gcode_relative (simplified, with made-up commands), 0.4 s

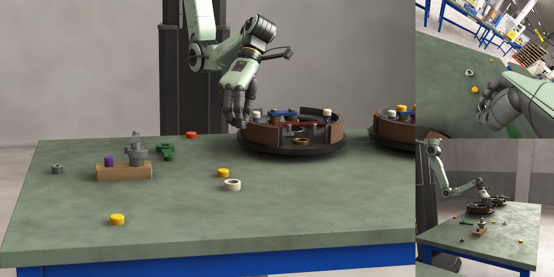R 571 179 943, 1 0 -100, 85 -53 1, 18, tips 19 36 148, 31 74 150, 8 72 149, -13 51 68. Base. Camera 2291 192 1349, -96 -6 -26, -6 100 0

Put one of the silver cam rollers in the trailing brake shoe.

G91 G1 X-39.8 Y103.5 Z10.8 A0.1 B0.1 C-3.3 S3.8
